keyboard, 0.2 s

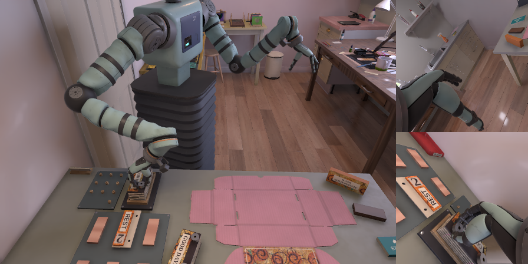R -210 617 593, 0 100 0, -100 0 -4, 16, tips 13 25 104, 20 53 106, 5 53 105. L 457 403 1066, 0 100 0, -92 0 40, 81, tips 13 10 103, 18 -89 104, 3 -90 105. Base. Camera 1519, -1 57 82, 100 3 0

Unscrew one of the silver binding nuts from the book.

R> q1 x1 thumb 0 -9 2 index 1 6 2 middle 0 6 2
